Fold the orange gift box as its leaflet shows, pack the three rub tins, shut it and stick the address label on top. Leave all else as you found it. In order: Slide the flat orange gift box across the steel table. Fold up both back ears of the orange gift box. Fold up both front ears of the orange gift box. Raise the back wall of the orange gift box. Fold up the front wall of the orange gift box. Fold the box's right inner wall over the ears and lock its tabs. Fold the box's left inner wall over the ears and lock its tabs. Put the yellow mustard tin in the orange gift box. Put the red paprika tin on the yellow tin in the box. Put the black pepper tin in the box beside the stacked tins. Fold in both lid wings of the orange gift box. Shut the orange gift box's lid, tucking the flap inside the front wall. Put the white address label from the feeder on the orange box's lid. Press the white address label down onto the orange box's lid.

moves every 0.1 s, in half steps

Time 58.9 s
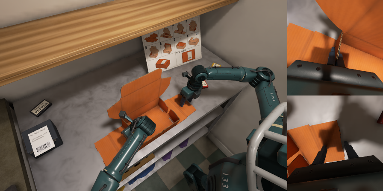C552 R566689385492599494582510557056e645640389 L488688344464586536571500571003e473645258

hold
R495504497
R491504496
R485502490
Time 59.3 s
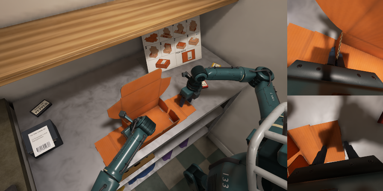C552 R565689384492600495582509557056e644640389 L488688344464586536571500571003e473645258

R482502487
R487500491
R487494494
R486482493
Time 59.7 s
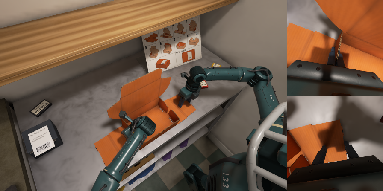C552 R564688384493600495582508556058e642640389 L488688344464586536570500571003e473645258

R484468489
R477456484e484474499
R469448481
R463452477
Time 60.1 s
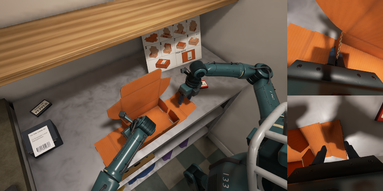C552 R561678382494600495582508556058e639635389 L488688343464586536570500571003e472645258

R464460478
R482478490
R507498507
R532516524
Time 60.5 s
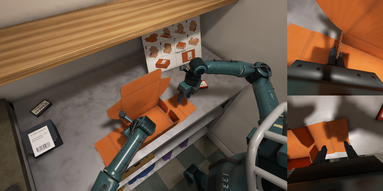C552 R560675381492600495582509557056e637633389 L488688343464586536570500571003e472645258

R543528532
R536548525
R518562513
R503556502
